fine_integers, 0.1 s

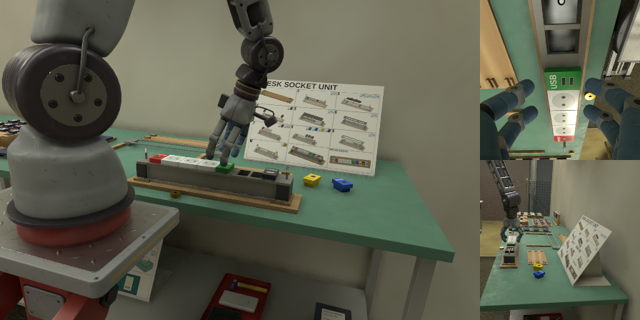R 631 -120 105, 0 32 -95, -100 1 0, 59, tips 19 -37 146, 18 38 146, -18 37 147, -18 -37 147. Base. Camera -65 -368 322, 91 27 -30, 30 -95 4
63088,-11956,10522,-20353,20474,3379,5895,1871,-3734,14648,1842,3761,14635,-1842,3747,14659,-1842,-3688,14656,0,0,0

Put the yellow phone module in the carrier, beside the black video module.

65739,-15469,11351,-19625,21090,3241,5810,1874,-3746,14645,1842,3742,14632,-1842,3735,14666,-1842,-3686,14638,-3,-3,-1
